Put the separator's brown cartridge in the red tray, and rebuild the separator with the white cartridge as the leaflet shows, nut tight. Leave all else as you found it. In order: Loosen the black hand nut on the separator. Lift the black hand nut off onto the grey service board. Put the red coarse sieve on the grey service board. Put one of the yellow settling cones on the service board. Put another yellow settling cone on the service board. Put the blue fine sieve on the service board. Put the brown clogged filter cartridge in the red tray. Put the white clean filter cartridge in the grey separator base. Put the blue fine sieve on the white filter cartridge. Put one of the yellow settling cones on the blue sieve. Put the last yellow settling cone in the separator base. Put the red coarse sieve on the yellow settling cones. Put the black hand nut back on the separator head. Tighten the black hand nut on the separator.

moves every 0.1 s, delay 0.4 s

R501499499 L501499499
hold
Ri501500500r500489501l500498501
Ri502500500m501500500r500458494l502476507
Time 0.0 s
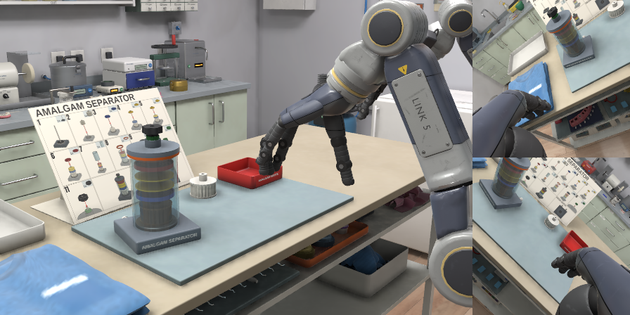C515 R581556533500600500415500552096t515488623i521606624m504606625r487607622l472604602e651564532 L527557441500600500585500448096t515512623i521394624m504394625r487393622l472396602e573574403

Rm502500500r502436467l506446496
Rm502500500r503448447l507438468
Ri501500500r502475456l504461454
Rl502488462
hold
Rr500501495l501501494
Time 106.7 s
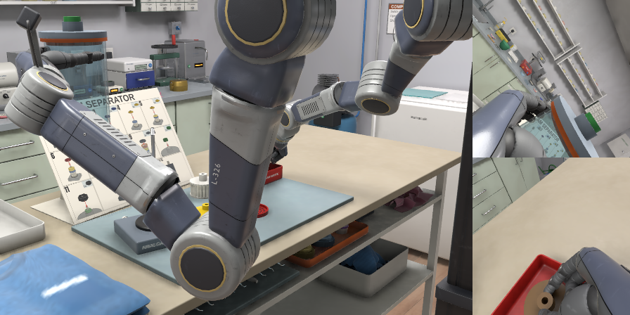C515 R511608630432572515540520589009t512527624i517557624m506545563r490542556l478542551e577542535 L430520484538489592592500462094t515507624i520399625m504398626r487398621l472397603e495573405

Lt501463502m502512500r500507501
Rt501506499i500493498
R501499498500499500500t499500500i500499500
Rt500499500i500501500
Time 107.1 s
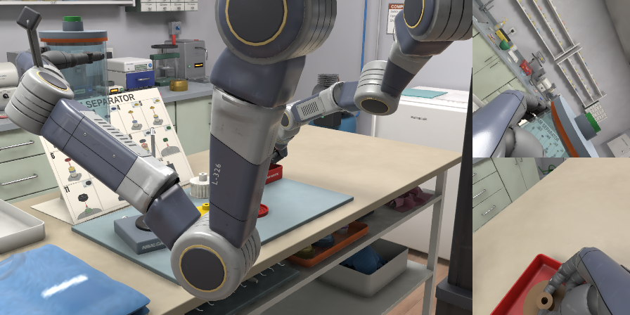C515 R511609630432572515541519589009t513527625i517557624m506545563r490542556l478542551e576542535 L430520483538488592592500462094t515507624i520399625m504398626r487398621l472397603e495573405

Rt500497500i500503500
R500494497t500497500i500504500
R500485497500501500500t501493499i500510500m500500502r500499502l500499501
R497476493501499500500i499512501m500500504r501497503l501498503e517496504
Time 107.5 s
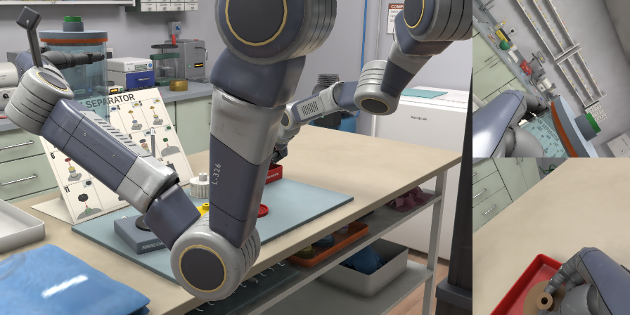C515 R511609630432572515540519590011t512525625i517558624m506545563r490542556l478542551e576542535 L430520483538488592592500462094t514507624i520399626m504398626r487398621l472397603e495573405

R490472485502495499500t502497500i499511501m500500506r500498506l501498505
R482479475504491498500i498507501m500500506r500499504l500499503
R474491465505488497500m500500506r500500503l500500502 Lt503463502i500519503m501512501
R468500460506486497500m500499505r500500502l500500502
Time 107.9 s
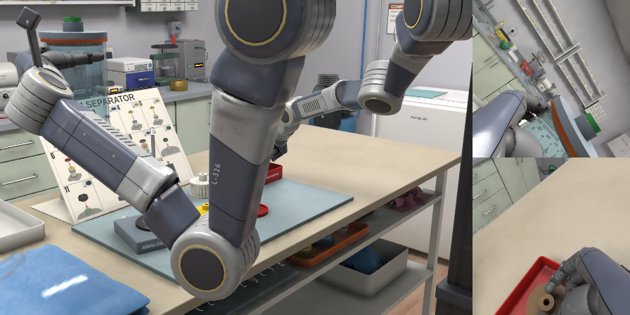C515 R510605629432572515540519589019t513521625i517565624m506545564r490542557l478541552e578542535 L430520484538488592592500462094t514507624i520399626m504398626r487398621l472397603e495573405

R467502459507485497500m500500502r500500502e500509493
R468503460506485497500m500500502r500500502e499506495
R471502463505486498500m500500501r500500502l501500502e496506496
R476501469505488498500r500500502e495505497
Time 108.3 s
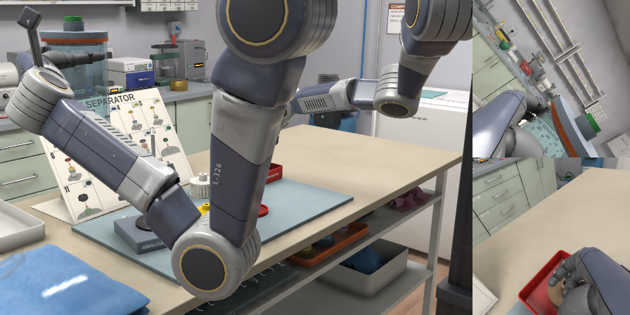C515 R501598617433574510528512595025t514519625i515574626m506544571r490540562l478539556e586543534 L430520483538488592592500462094t514507624i520399626m504398626r487398621l472397603e495573405

R483501477504492499500r500500502e495502498
R490500487502495500500l500500501e496501499 Lt504463502
R497500494500498500500e497500500
hold
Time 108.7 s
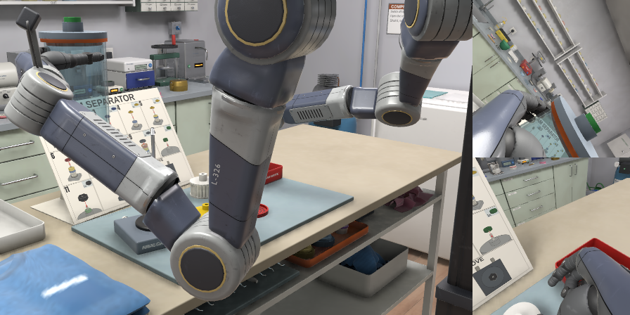C515 R489600603435576503509504600025t514519625i515574626m506544574r490540564l478539558e586547532 L430520483538488592592500462094t514507624i520399626m504398626r487398621l472397603e495573405

hold
hold
hold
hold
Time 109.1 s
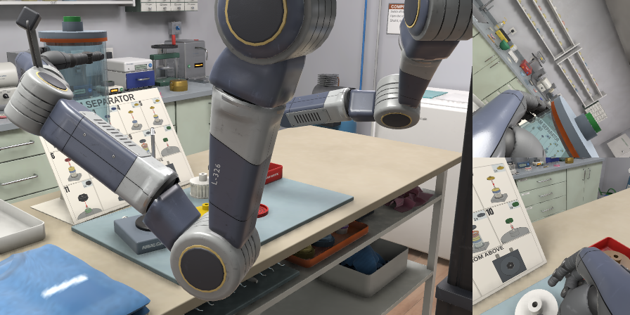C515 R484600596436576500501500600025t514519625i515574626m506544574r490540566l479539559e585548531 L430520483538488592592500462094t515507624i520399626m504398626r487399621l472397603e495573405

R502499500
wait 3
R495503499t501507500i500495500
R490507499
R488511498i500494500
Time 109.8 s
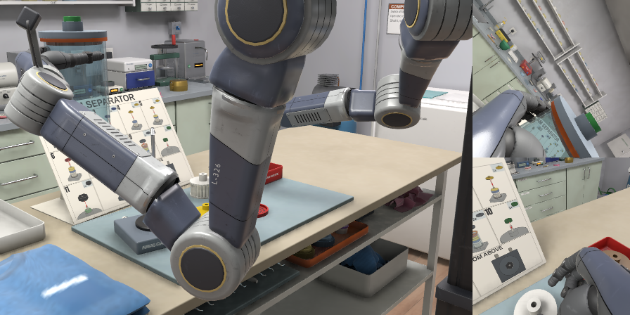C515 R484601596435576500501500600025t514519625i515574626m506544574r490540566l479539559e585548531 L430520483538488592592500462094t515507624i520399626m504398626r487399621l472397603e495573405

R489513499t500506500i500494500
R493513498t500505500i500494500
R498510498t500505500i500494500
R501506499i500494500
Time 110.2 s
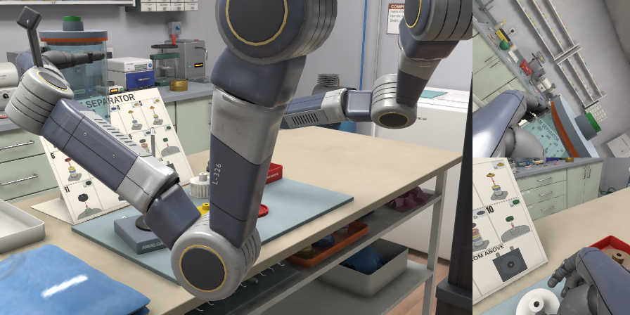C515 R482602597436576500501501600019t515524625i515571626m506544574r490540566l479539559e582548531 L430520483538488592592500462094t515507624i520399626m504398626r487399621l472397603e495573405

Rt499500500i500494500
Rt499502499i500498499 Lt502463502m500512501r501507501
Rt500508498i501494498m500500499r500500499
Rt501515496i502489496m500500497r500500497l500500497
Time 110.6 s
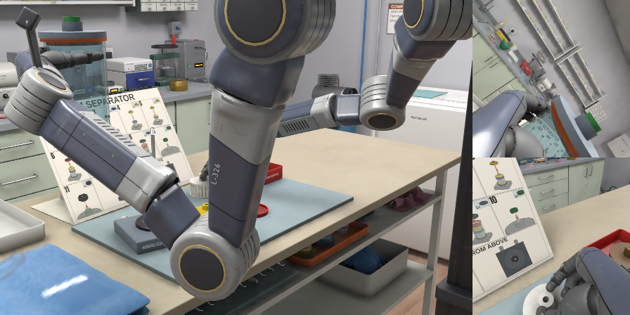C515 R479608596435576500501500600010t515529625i515564626m506544574r490540566l479539559e577549530 L430520483538488592592500462094t515507624i520399626m504398626r487399621l472397603e495573405

R501497498t501517495i502486495l501500497
R501489499m500500497r500500497
R501479499500499500500i502486495m500500497r500500497l501501498
R500466499500497500500m500500497l501501498e511486512
R500457497500495500500m500500497r500500497l500500498e514481516
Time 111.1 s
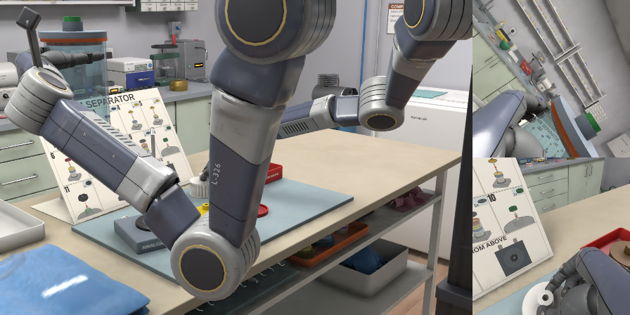C515 R479609597435576500501500600007t515530625i516561625m506544573r490540565l479539559e576549530 L430520483538488592592500462094t515507624i520399626m504398626r487399621l472397603e495573405

R498452490500494500500t502515495m500500497r500500497l500500498e514482514
R495454480500494500500e512485510
R492458472500494500500m500500497r500501497l500501498
R490461467500493500500
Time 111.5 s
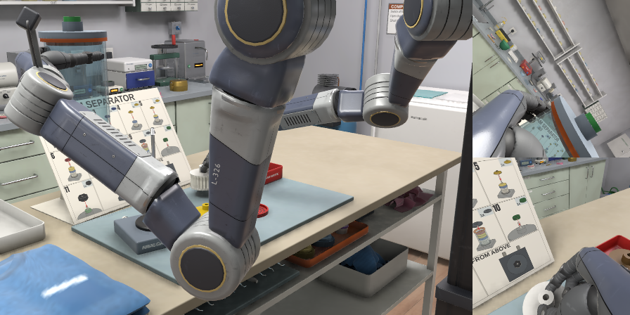C515 R479601596436576499499500600006t515531624i515561625m506544569r490540561l479540555e580547532 L430520483538488592592500462094t515507624i520399626m504398626r487399621l472397603e495573405

R489463464500493500500m500500497l500501498
R488463464500494500500e499489507
R489463464500494500500t502515496m500501498r500501499l500501499e497487508
R489463464500494500500e494487507
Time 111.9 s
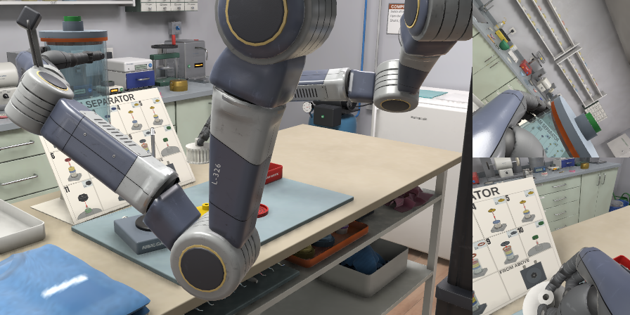C515 R476581589436577494491500600006t515532624i515561625m506544566r490540558l479540553e586541536 L430520484538488592592500462094t515507624i520399626m504398626r487399621l472397603e495573405

R489464464500494500500e492486507
R489464464500494500500r499502499e489485508
R489464464499494500500e487485507
R488466463499494500500e485485506
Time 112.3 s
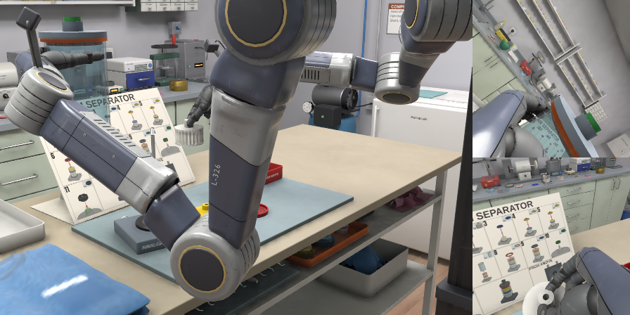C515 R471565574437577488481500598006t515532624i515561625m506545563r490541557l478541551e586537539 L430520483538488592592500462094t515507624i520399626m504398626r487399621l472397603e495573405

R487474458500493500500e483488504
R486484455500493500500e481493502 Lt501463502i500518503m501512500r501508502
R486494455500494501500e480498499
R487500459500495501500e481501497
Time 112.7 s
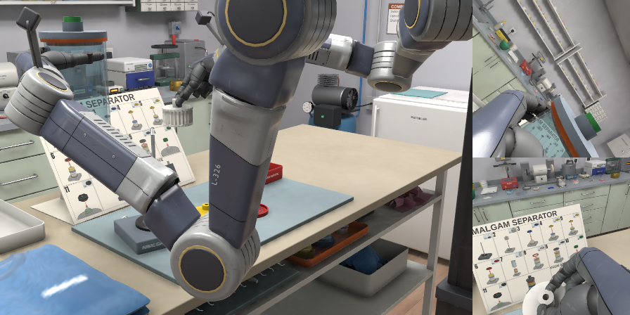C515 R466550558438577483473500596007t515531625i515561625m506545563r490543556l478542551e582531542 L430520483538488592592500462094t515507624i520399626m504398626r487399621l472397603e495573405

R491502469500496500500 Lr500506501
R495501479
R499500489500499500500
hold
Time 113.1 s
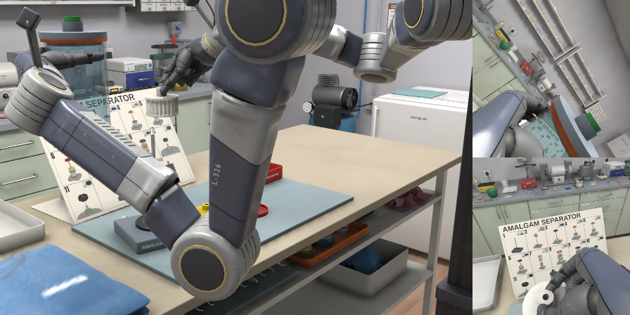C515 R460543539440577477464500593007t515531625i515561625m506545563r490543556l478542551e575527543 L430520483538488592592500462094t514507624i520399626m504398626r487399622l472397603e495573405

hold
hold
R501504500
R501509499
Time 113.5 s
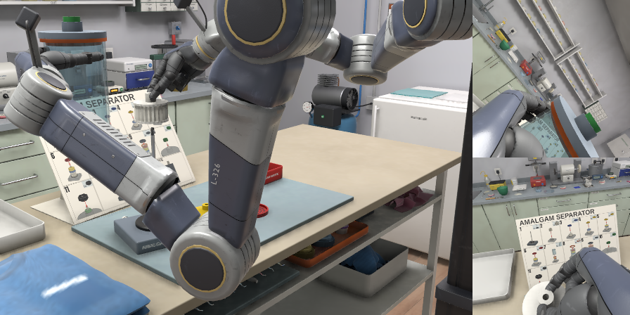C515 R457543530441577475461500592007t516531625i515561625m506545563r490543556l478542551e570528542 L430520483538488592592500462094t514507624i520399626m504398626r487398622l472397603e495572405

R502510499
R502507500
R502506500
R501505499
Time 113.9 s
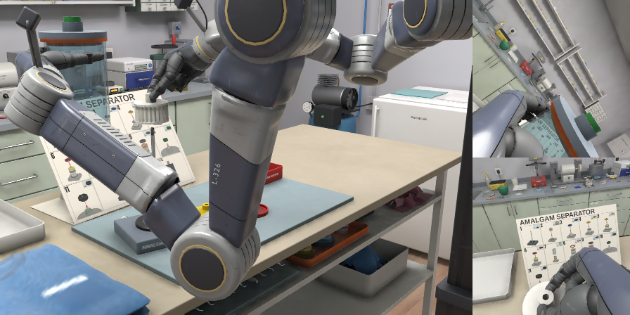C515 R457544530441577474460500592007t516531625i515561625m506545563r490543556l478542551e570528541 L430520483538488592592500462094t514507624i520399626m504398626r487398622l472397603e496572405

R501503499
hold
hold
hold
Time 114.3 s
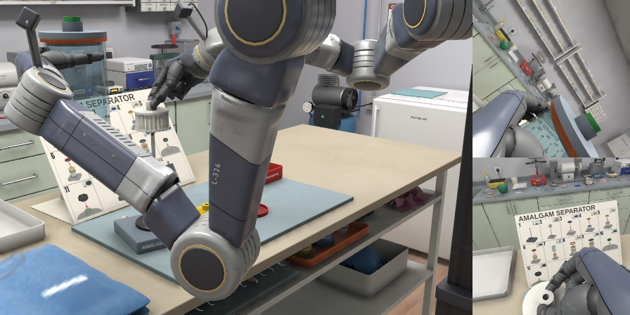C515 R457548530441577474460500592007t516531625i515561625m506545563r490543556l478542551e571531540 L430520483538488592592500462094t514507624i520399626m504398626r487398622l472397603e495572405

R502508499e501501500
R502519499e503507497
R501530499e505515493
R501539499e506520490 Lt503463502
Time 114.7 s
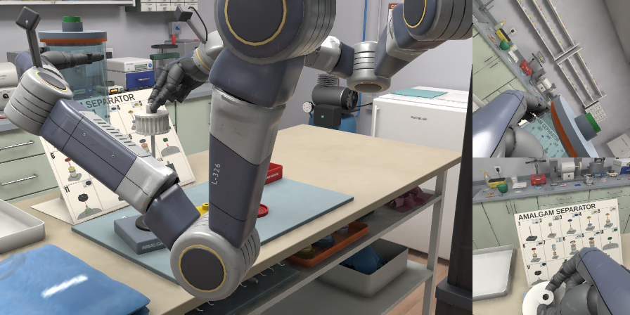C515 R457549530441577474460500592007t516531625i515561625m506545563r490543556l478542551e571532540 L430520483538488592592500462094t514507624i520399626m504398626r487398622l472397603e495572405

R501544499e506522488
R502545499e506522487
R502545499e505520487
R501544499e504519486
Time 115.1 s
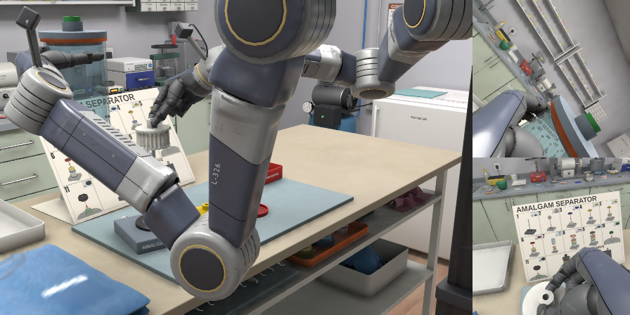C515 R457559530441577474460500592007t516531625i515561625m506545563r490543556l478542551e573535539 L430520483538488592592500462094t514507624i520399626m504398626r487398622l472397603e495572405

R501543499e502518486
R502540499e501516486
R502532499e500512489
R501522499
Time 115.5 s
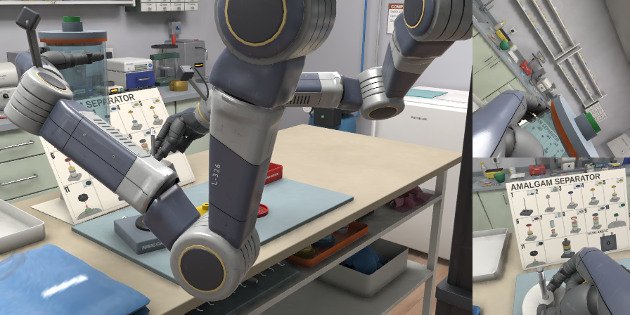C515 R457580530441577474460500592007t516531625i515561625m506545563r490543556l478542551e576544533 L430520483538488592592500462094t514507624i520399626m504398626r487399622l472397603e495573405

R501515499
R502510500
R502505499
hold
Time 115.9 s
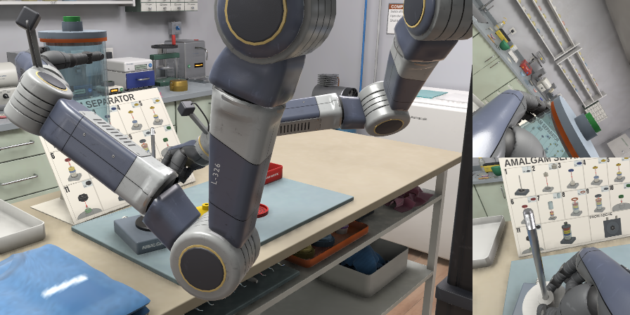C515 R457594530441577474460500592007t516531625i515561625m506545563r490543556l478542551e577551528 L430520483538488592592500462094t514507624i520399626m504398626r487399622l472397603e495572405

hold
hold
R501501500t500508498i501493498
R501501500500499500500t499500500i500500501
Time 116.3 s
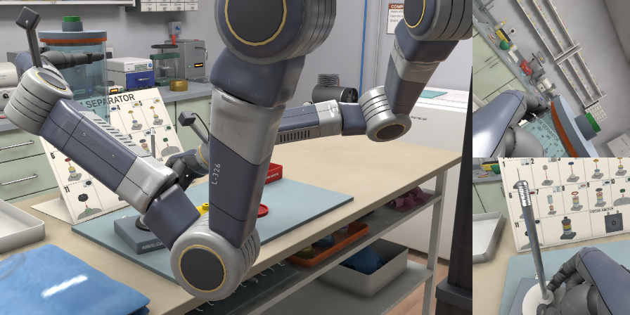C515 R457599530441576474460500592007t516531625i515561625m506545563r490543556l478542551e577553525 L430520483538488592592500462094t514507624i520399626m504398626r487399622l472397603e495572405

Rt500499500i500502500
R501499500500501500500t500497500i500503500
R505492501t500496500i500503499
R512484504500500500500t500492500i500508500m500500502r500499502l500499501
R527483510t500491500i500509500m500497504r501497503l501497503e525492510
R541487512500500500500i500508500m500499506r500498506l500499504e538493506
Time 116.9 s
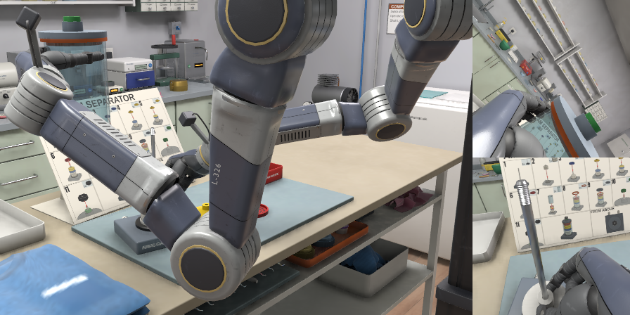C515 R457600530441576474459500591009t516530625i515563626m506545563r490543556l478542551e577553526 L430520483538488592592500462094t514507624i520399626m504398626r487399622l472397603e495572405

R550497506500503500500t499496500m500500506r500499504l500499503e546503492
R553505495500506500500m500500506r500500503l500501504e547513477
R551513486500507500500m500500505r500500502l501499504e545518465
R547518481500508500500m500500504r500500502l501499504e541517459
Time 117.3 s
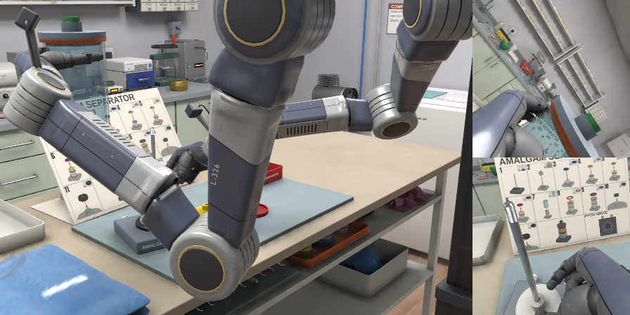C515 R463595532441577474460500592020t516523625i515570625m506545564r490542557l478541552e583552527 L430520483538488592592500462094t514507624i520399626m504398626r487399622l472397603e495573405

R542524481500509500500m500500502r500500502e534513459
R535527483500508500500r500500502
R525523487499505500500r500500502
R515517492499503499500r500500502e509500492
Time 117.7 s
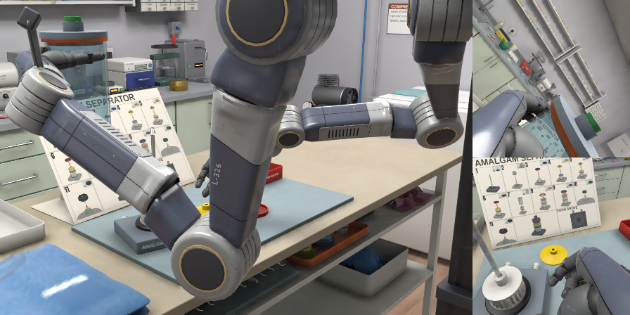C515 R482596533439576478466500594025t515519625i515574625m506544571r490540562l478540556e604557518 L430520484538489592592500462094t514507624i520399626m504398626r487399622l472397603e495573405

R508510496500502499500e502499500
hold
hold
hold
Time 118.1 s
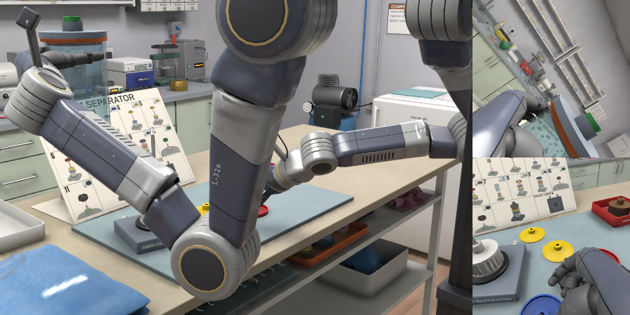C515 R499606526437576486478500598025t515519625i515574625m506544574r490540564l479539559e616560503 L430520483538488592592500462094t514507624i520399626m504398626r487399622l472397603e495573405

R497504498t500506499i500496500
R492509497t500507499
R490513497i500496500
R491514497t500504500i500496500
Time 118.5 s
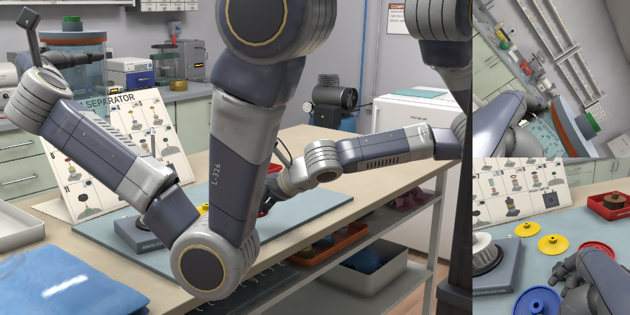C515 R501609525437577487480500598025t515519625i515574625m506544574r490540566l479539559e617560503 L430520484538488592592500462094t514507624i520399626m504398626r487399622l472397603e495573405

R495513498t500503500i500496500
R499510499t500503500i500496500
R501505499t500503500i500495500
R501502499t500503500
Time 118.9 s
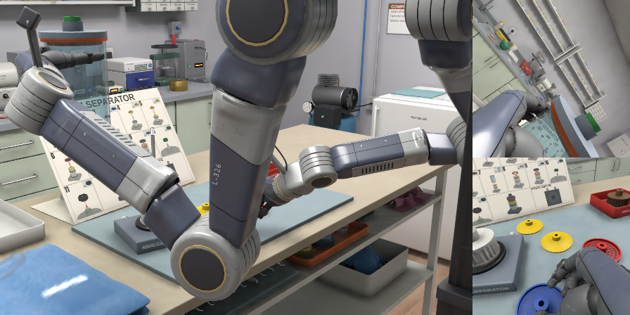C515 R499612524437577487480500598018t515524624i515571625m506544574r490540566l479539559e614563501 L430520483538488592592500462094t514507624i520399626m504398626r487399622l472397603e495573405

Rt500503500i500495500
Rt500504500i500495500
Rt500499500i500495500
R501497499t500503499i500496499
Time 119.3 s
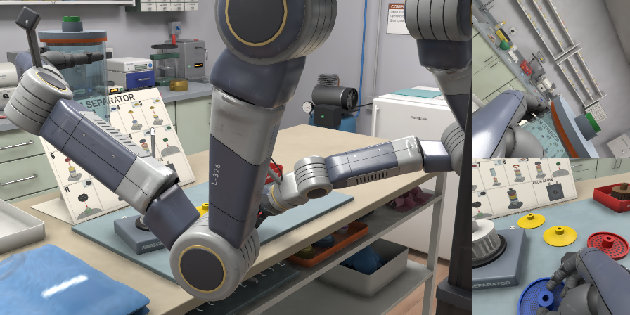C515 R497618524437577487480500598013t515527624i516567625m507544574r490540566l479539559e612565499 L430520483538488592592500462094t514507624i520399626m504398626r487399622l472397603e495573405

R501489499t500509498i501492497m500500498r500500498l500500498
R501479499500499500500t501516495i502488495m500500497r500500497l501500497
R501465500500498500500
R499454500500497500500t502515496i502487496m500500497r500500497l501501497
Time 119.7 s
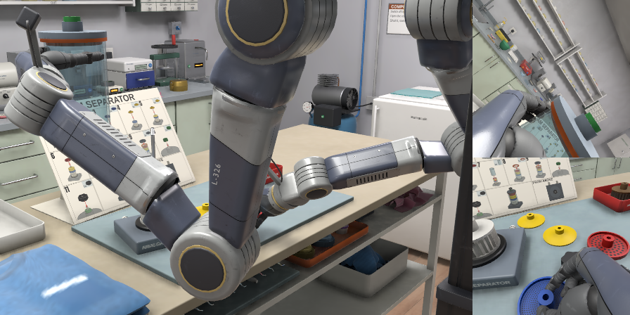C515 R497618524437577487480500598009t515529625i515562626m507544574r490540566l479539559e611565499 L430520483538488592592500462094t514507624i520399626m504398626r487399622l472397603e495573405

R495449500500496500500m500500497r500500497
R490448501500496500500t502513497m500500497l500500498e490491524
R485448502500496500500m500500497r500500497l500500498e482493525
R482449503500496501500e476493525
